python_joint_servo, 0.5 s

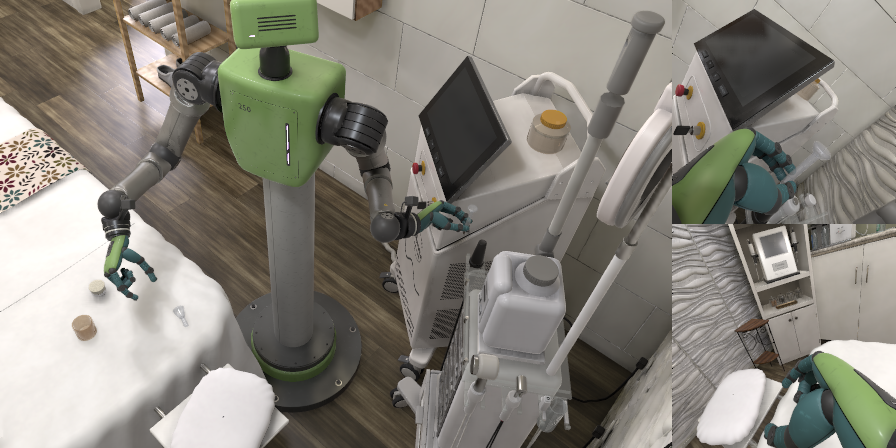R joints -1 27 -4 118 54 -57 37, 484 -154 923, 7 77 -64, 100 -9 1, 32, tips 15 14 124, 15 79 125, 6 43 74, -10 40 67, -22 39 60. L joints -37 -5 33 144 -68 -115 156, 7 515 1002, -15 96 -26, 99 16 1, 5, tips 15 -37 124, 24 -56 126, 6 -57 126, -10 -43 56, -22 -42 51. Camera 1103 603 2124, -63 -26 -74, -41 91 4
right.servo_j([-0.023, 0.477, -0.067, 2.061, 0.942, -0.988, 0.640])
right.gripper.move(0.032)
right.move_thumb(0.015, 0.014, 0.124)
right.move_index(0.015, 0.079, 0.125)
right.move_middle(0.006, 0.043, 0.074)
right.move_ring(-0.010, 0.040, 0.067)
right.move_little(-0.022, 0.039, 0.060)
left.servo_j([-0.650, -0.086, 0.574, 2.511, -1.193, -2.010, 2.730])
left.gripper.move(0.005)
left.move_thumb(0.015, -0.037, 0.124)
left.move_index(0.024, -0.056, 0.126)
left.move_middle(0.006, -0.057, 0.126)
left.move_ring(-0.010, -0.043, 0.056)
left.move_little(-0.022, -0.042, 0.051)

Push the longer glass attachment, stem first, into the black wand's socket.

right.servo_j([-0.023, 0.477, -0.067, 2.062, 0.941, -0.989, 0.640])
right.gripper.move(0.033)
right.move_index(0.015, 0.080, 0.125)
right.move_middle(0.006, 0.044, 0.075)
right.move_little(-0.021, 0.039, 0.060)
left.servo_j([-0.710, -0.125, 0.604, 2.511, -1.179, -2.012, 2.806])
left.gripper.move(0.000)
left.move_thumb(0.017, -0.048, 0.120)
left.move_index(0.023, -0.051, 0.124)
left.move_middle(0.006, -0.052, 0.123)
left.move_ring(-0.010, -0.043, 0.055)
